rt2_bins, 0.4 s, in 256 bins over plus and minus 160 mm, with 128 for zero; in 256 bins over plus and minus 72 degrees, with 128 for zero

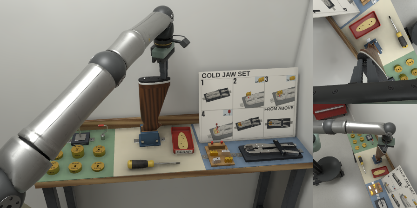R 636 -415 310, 5 -3 -100, -88 48 -6, 8. Camera -435 -286 821, 86 -8 -51, -10 -100 -1

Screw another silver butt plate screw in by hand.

0 129 128 128 133 127 37 243
